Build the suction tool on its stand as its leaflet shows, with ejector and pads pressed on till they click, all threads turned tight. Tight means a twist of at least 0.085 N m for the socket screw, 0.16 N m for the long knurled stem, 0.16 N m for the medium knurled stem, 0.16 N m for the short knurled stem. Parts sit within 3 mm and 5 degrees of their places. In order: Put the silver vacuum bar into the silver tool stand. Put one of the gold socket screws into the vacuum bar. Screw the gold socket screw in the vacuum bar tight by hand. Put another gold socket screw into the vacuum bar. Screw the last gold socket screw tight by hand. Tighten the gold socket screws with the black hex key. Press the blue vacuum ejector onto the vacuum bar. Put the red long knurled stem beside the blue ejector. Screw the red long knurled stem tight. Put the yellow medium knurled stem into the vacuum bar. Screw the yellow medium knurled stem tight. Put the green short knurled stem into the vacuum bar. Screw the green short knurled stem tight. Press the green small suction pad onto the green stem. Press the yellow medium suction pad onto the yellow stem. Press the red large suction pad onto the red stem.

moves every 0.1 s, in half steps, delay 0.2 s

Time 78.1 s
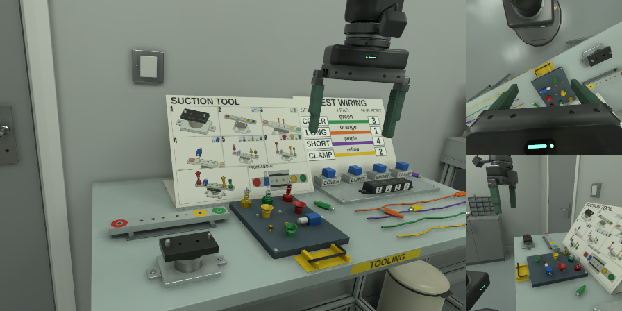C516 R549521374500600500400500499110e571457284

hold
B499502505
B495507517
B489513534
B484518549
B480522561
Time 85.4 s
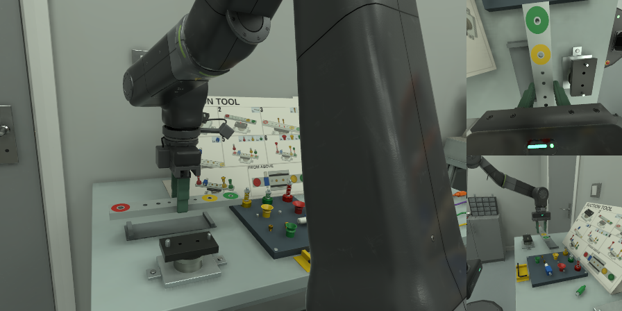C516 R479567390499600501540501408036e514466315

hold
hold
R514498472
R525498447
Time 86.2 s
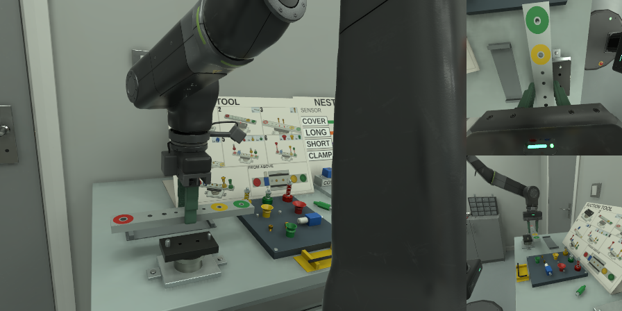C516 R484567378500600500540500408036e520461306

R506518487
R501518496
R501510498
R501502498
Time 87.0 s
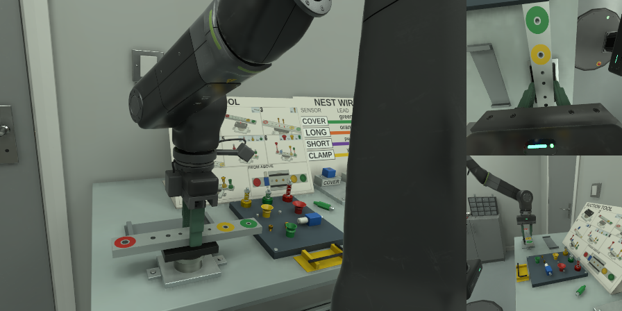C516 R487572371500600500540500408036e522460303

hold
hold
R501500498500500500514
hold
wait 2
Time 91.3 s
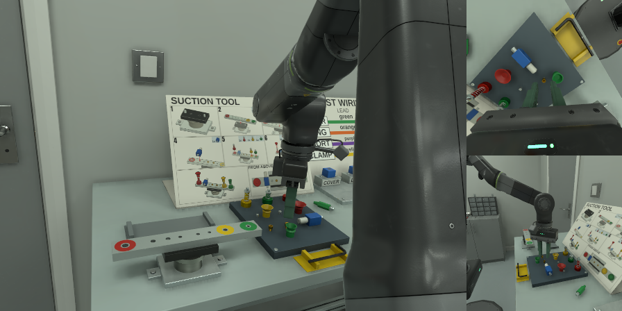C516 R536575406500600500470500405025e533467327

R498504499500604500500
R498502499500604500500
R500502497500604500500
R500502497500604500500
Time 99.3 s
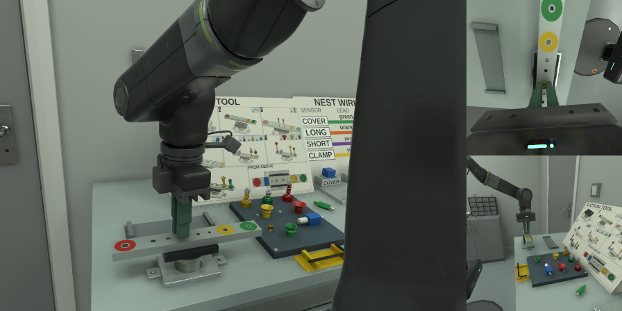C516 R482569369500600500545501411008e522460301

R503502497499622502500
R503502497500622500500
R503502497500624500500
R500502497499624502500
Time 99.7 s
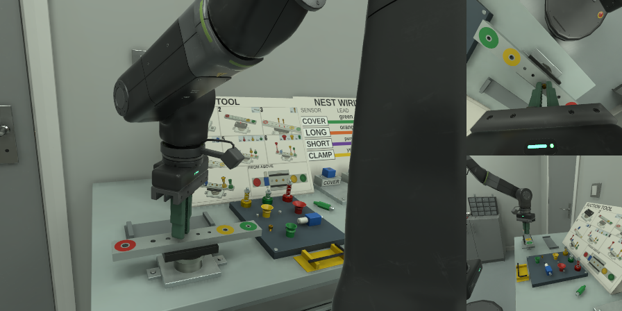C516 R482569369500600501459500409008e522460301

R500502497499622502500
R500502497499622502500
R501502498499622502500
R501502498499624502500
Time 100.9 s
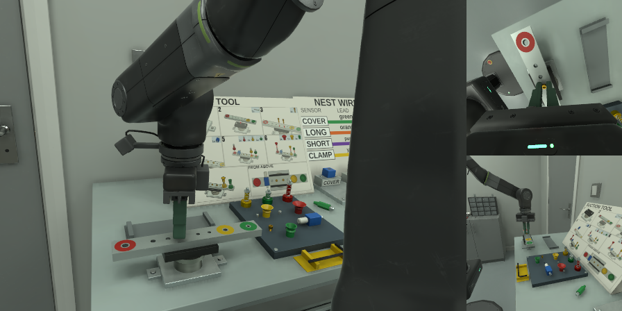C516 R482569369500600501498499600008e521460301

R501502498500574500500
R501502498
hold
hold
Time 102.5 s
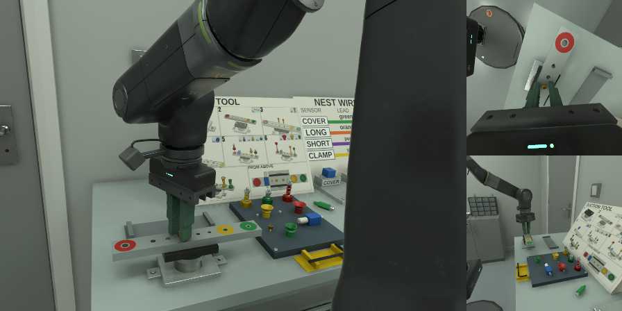C516 R482570368500600500415500553017e521460302

R503498500500380500500
R503498500500380500500
R503498500500378500500
R503500500500378500500
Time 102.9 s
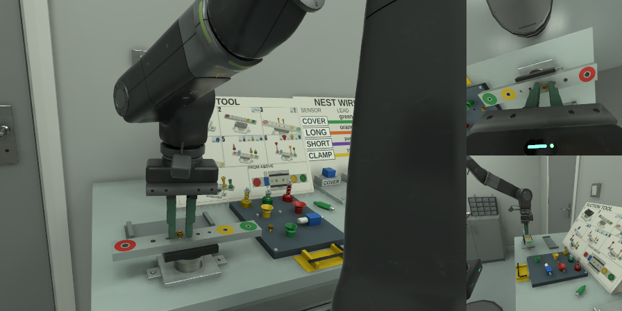C516 R482569368500600500406500467017e521460302

R501500498500378500500
R500498500501378498500
R500498500502380501500
R502498501500380500500
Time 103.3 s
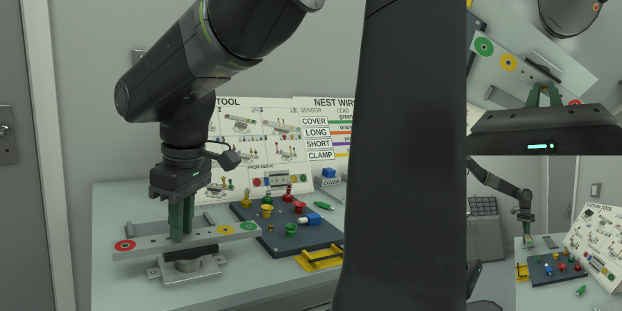C516 R483569368500600500468500405017e521460302

R503498500500378500500
R500500500500378500500
R500500500500378500500
R500498500500378500500
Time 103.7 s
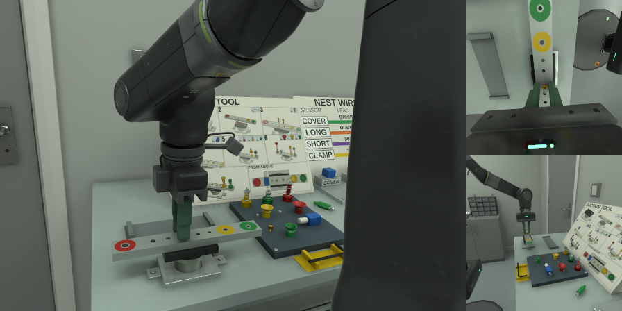C516 R483569369500600500554500416017e521460302

R500498500500380500500
R500498500502380501500
R500500497502378501500
R500498497500386500500
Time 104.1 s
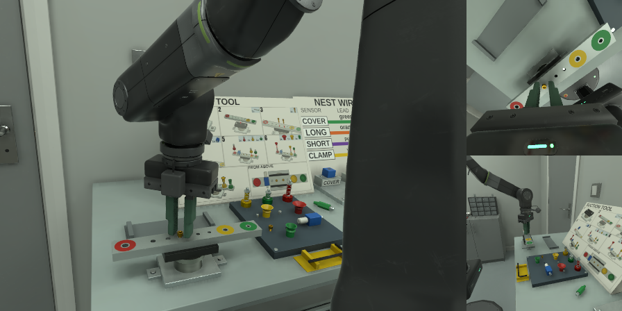C516 R482569369500600500599500489017e521460302

R501498498500428500500
R500500500500474500500
R501500498
hold
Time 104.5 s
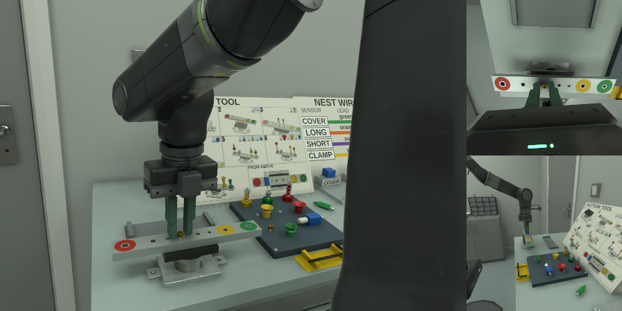C516 R482569369500600500585500552017e521460302

R503498500500504500483
R503498500500520500500
R501498498500540500500
R501500498500564500500
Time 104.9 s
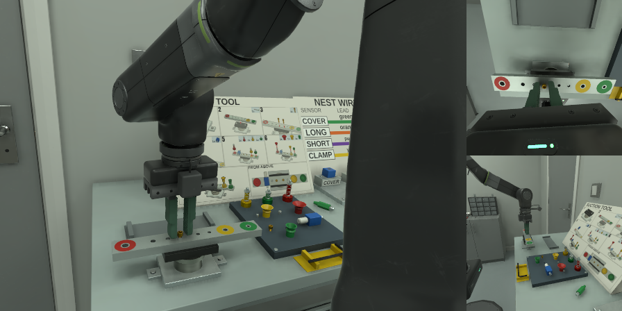C516 R482569369500600500587500550017e521460302

R503500500500584500500
R503500500500602500500
R503500500500614500500
R503500500500620500500
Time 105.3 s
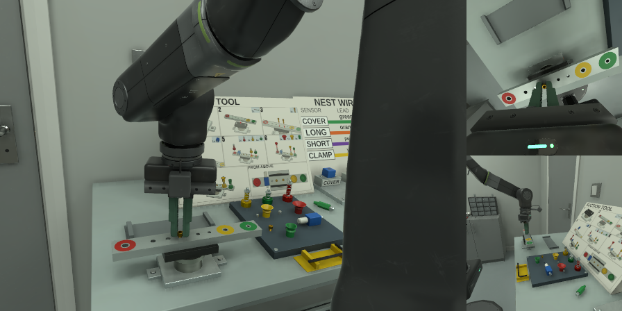C516 R482569369500600500600500500009e521460302

R504500498500622500500
R504500498500622500500
R503500497500620500500
R503500497500620500500
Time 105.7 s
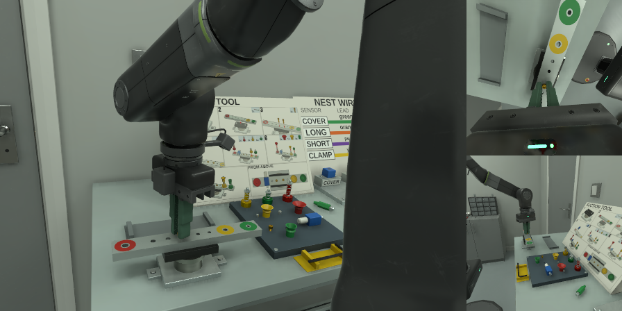C516 R482569369500600500563500423009e521460302

R503500497500622500500
R503500497500622500500
R503500497500622500500
R503500497500622500500
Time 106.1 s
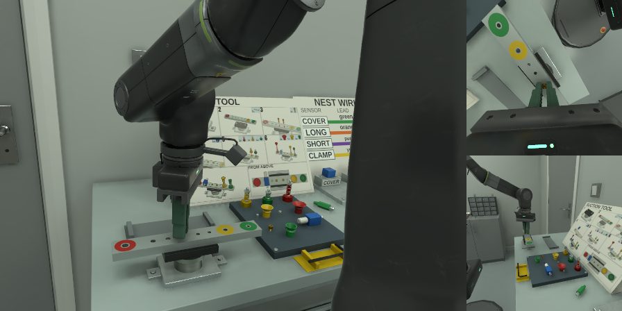C516 R482569369500600500479500402009e522460301

R503500497500620500500
R501500498500620500500
R501500498500622500500
R501500498500622500500
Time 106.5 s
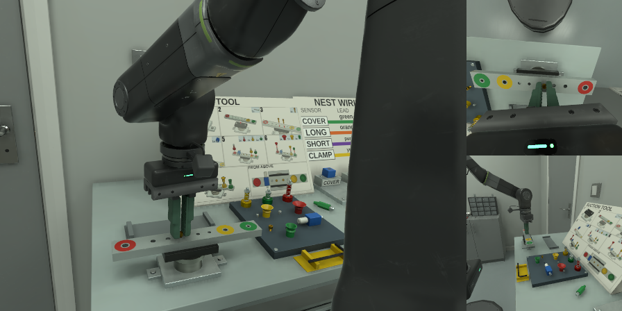C516 R482569369500600501411500455009e522460301

R501500498500622500500
R501500498499620502500
R501500498499620502500
R501500498500622500500
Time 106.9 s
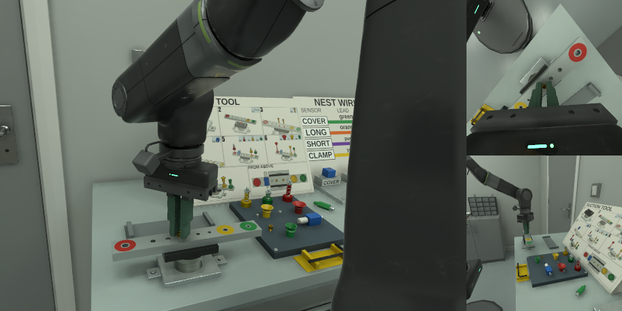C516 R482569368500600500409500542009e521460301

R501500498500622500500
R501500498500622500500
R501500498500622500500
R501500498500620500500
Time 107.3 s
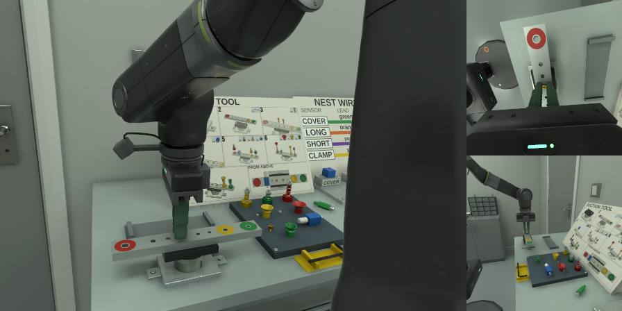C516 R482569369500600500476500597009e521460302

R501500498500612500500
R501500498500572500500
R501500498500528500500
hold
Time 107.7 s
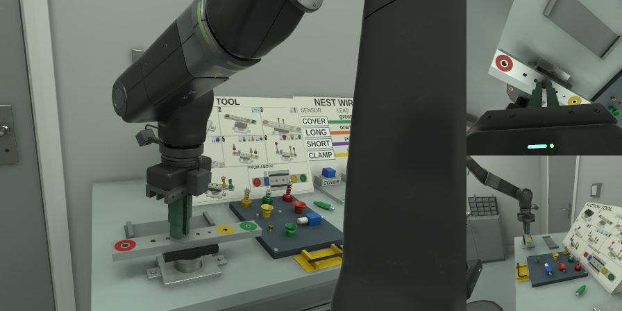C516 R482569369500600500556500583009e521460302

hold
R501500498500480500510
R501500498500458500509
R501500498500434500500
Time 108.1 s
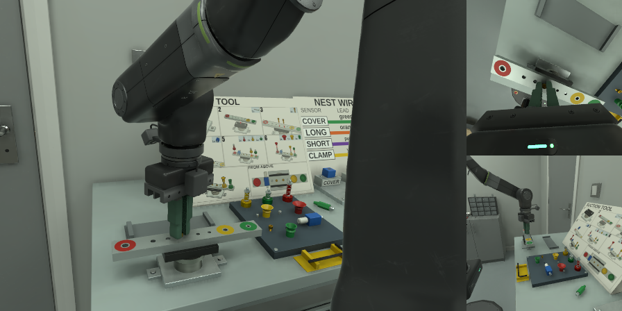C516 R482569369500600500559500581009e521460302

R501500498500416500500
R501500498500398500500
R500498497500386500500
R500498497500380500500
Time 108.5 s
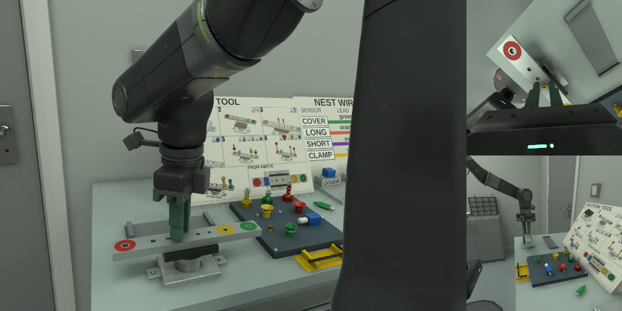C516 R482570369500600500510500600018e521460302

R501498498500378500500
R503498500500378500500
R504500498500378500500
R503500497500378500500
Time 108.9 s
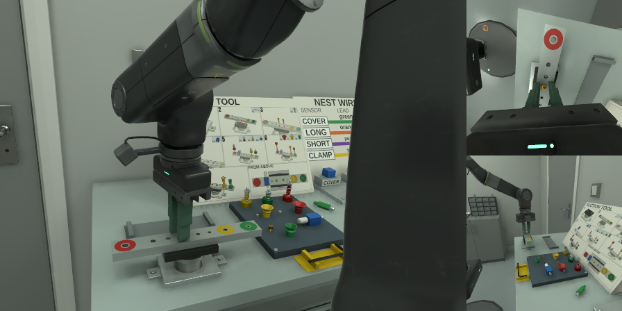C516 R482569368500600500429500570018e521460301

R501500498500380500500
R503498500500380500500
R503498500500378500500
R503498500500378500500
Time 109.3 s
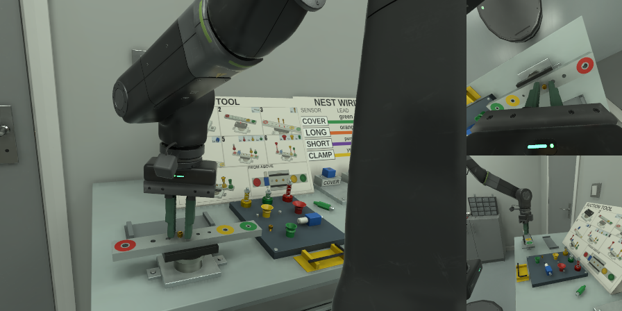C516 R482569368500600500401500489018e522460301

R503500500500378500500
R502500501501378498500
R500500500501380498500
R500498500500380500500
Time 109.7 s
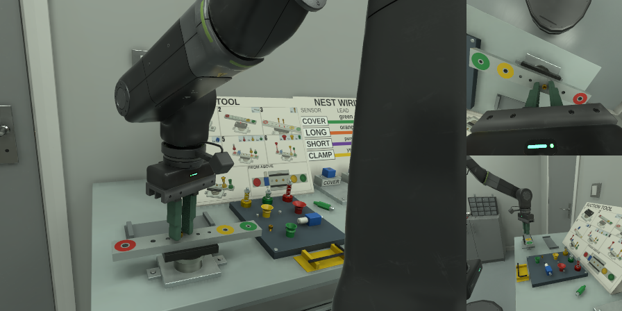C516 R483569368500600500447500415018e522460301

R500498500500378500500
R502500501500378500500
R501500498500378500500
R500498500500380500500
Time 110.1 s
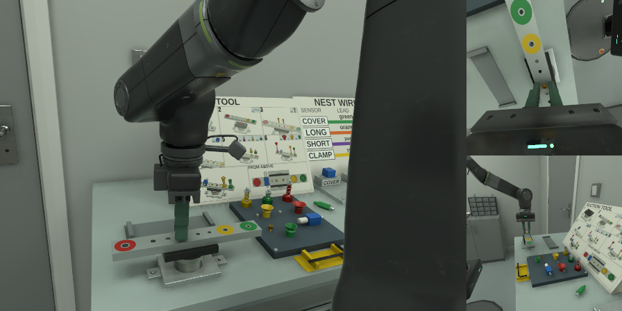C516 R482569369500600500533500406018e521460302

R500498500500380500500
R500500500500378500500
R501500498500378500500
R500498497502378501500
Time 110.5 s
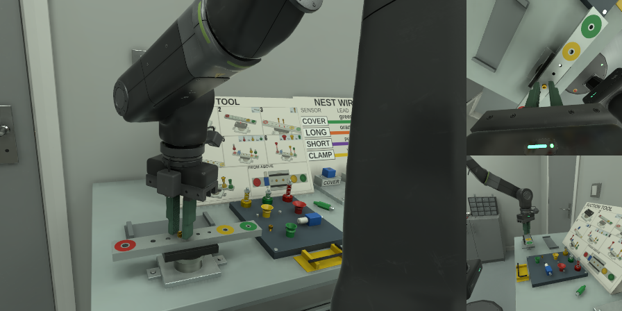C516 R482569369500600500594500467018e521460302

R500498497502386501500
R500498500500428500500
hold
hold
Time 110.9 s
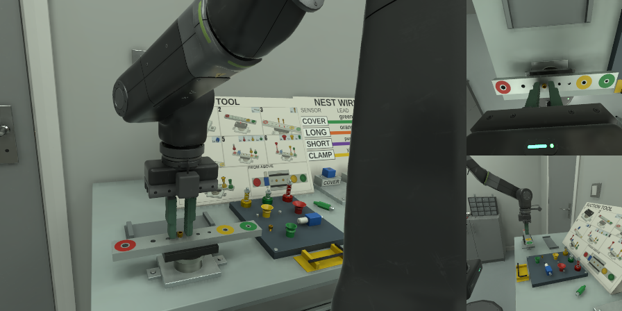C516 R482569369500600500588500548018e521460302

hold
R501500498500518500482
R501500498500540500500
R501500498500566500500
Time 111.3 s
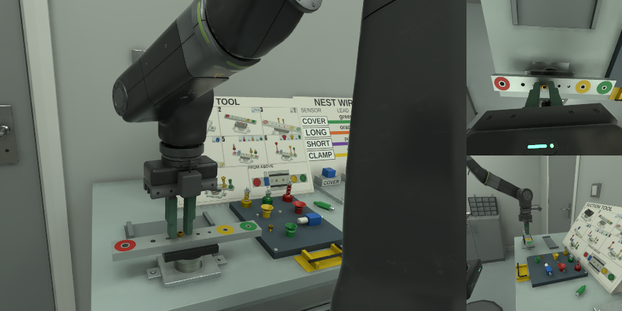C516 R482569369500600500586500551018e521460302

R503498500500586500500
R504498498500602500500
R504498498500614500500
R503498497500620500500
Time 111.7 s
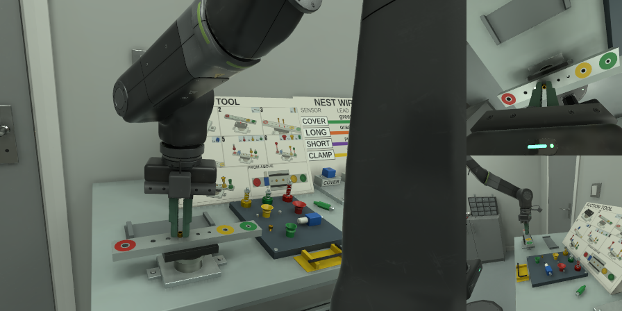C516 R482570369500600500600500500008e521460302

R503498497500622500500
R503498497500622500500
R503498497500622500500
R503498497500620500500
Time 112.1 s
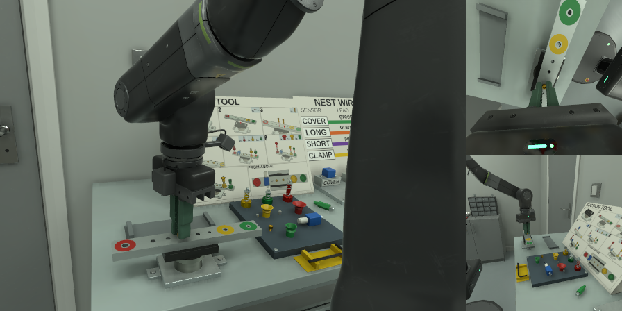C516 R482570369500600500563500423008e521460302

R503498497500620500500
R501498498500622500500
R501498498500622500500
R501498498500620500500
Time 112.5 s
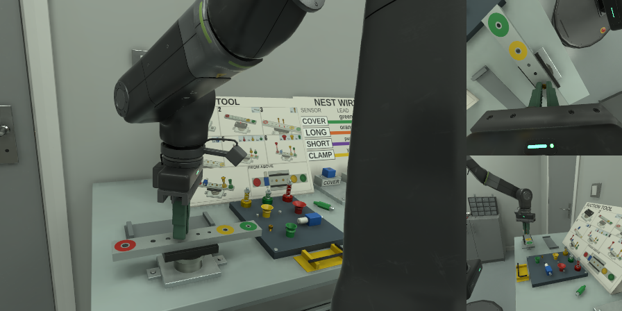C516 R483570369500600500479500402008e522460302

R500498497500620500500
R500498497500622500500
R501498498500622500500
R501498498500622500500
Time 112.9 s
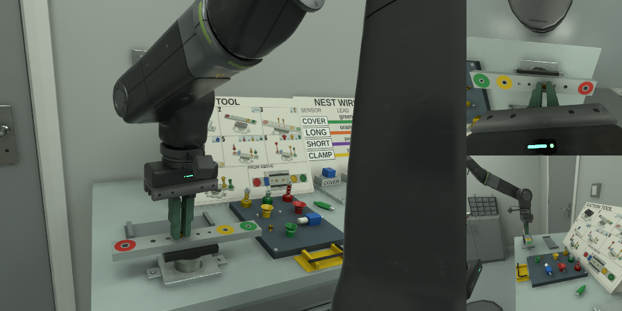C516 R482570368500600500411500455008e521460301

R501498498500622500500
R501498498500622500500
R500498500500620500500
R500498500500620500500
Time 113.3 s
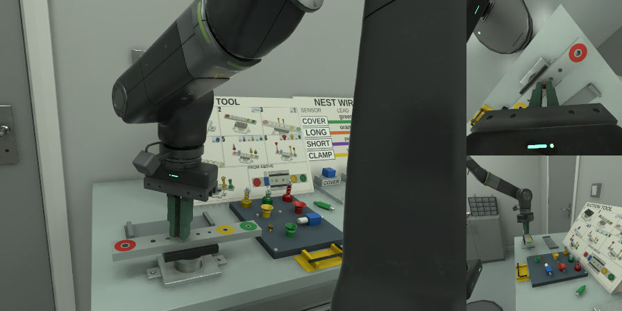C516 R482570368500600500409500542008e521460302

R500498500500622500500
R503498500500622500500
R503498500500622500500
R503498500500622500500
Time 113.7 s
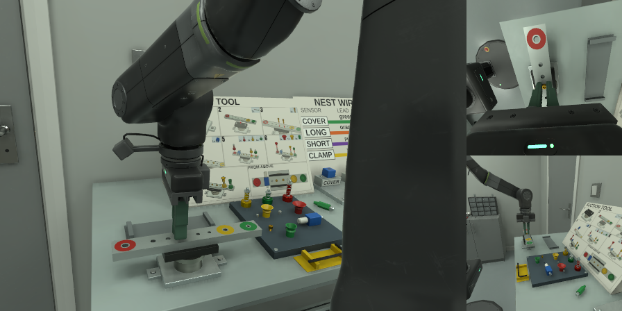C516 R482570369500600500476500597008e521460302

R503498500500612500500
R503498500500570500500
R501498498500526500500
hold
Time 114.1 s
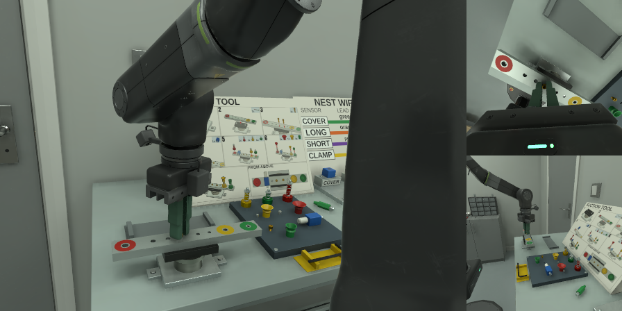C516 R482570369500600500556500583008e521460302

hold
hold
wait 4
R503498497500482500510
R503498497500460500509
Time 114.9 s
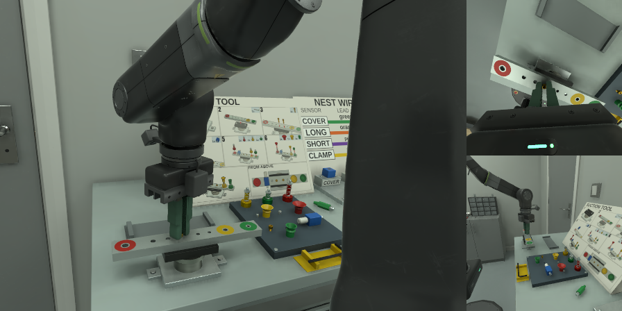C516 R482570369500600500559500580008e521460302

R503498497500436500500
R503498497500414500500
R501498496500396500500
R500498497500386500500
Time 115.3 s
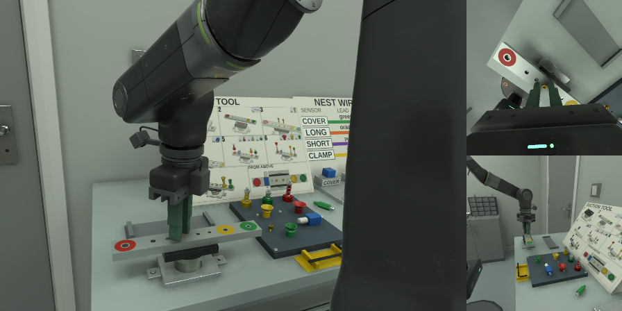C516 R482570369500600500528500596018e521460302

R501498498500380500500
R501498498500378500500
R501500498500378500500
R503500497500380500500
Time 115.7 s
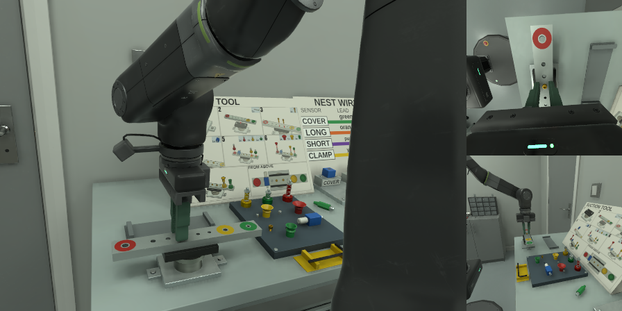C516 R482569368500600500446500584017e521460302

R504500498500380500500
R503498500500378500500
R503498500500378500500
R503500500500378500500
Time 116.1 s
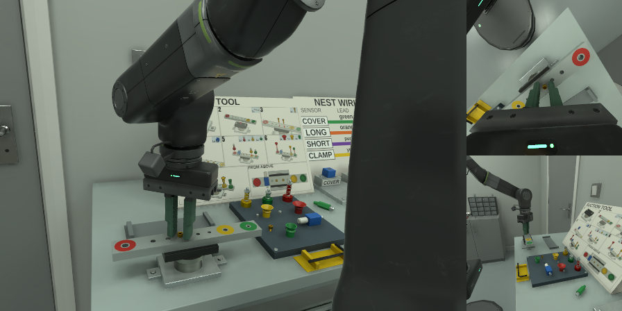C516 R482570368500600500401500511017e521460301

R503500500500378500500
R503500500500380500500
R500498500500380500500
R500498500500378500500
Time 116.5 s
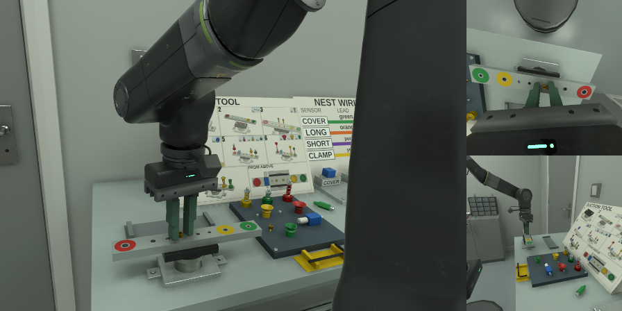C516 R483570368500600500430500429017e522460301

R500500500500378500500
R502500501500378500500
R502498501500378500500
R501498498500380500500
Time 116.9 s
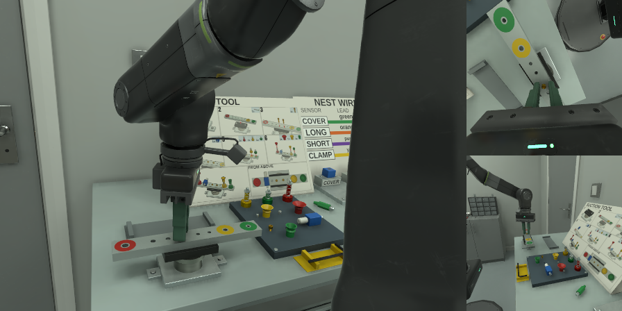C516 R483570368500600500512500401017e521460302

R501498498502380501500
R500498500502378501500
R500500500500378500500
R500500500500378500500
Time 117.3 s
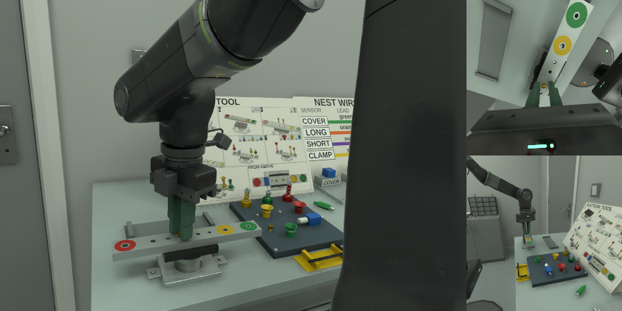C516 R483569369500600500585500447017e521460302

R500500500500380500500
R500498497500388500500
R500498497500428500500
hold
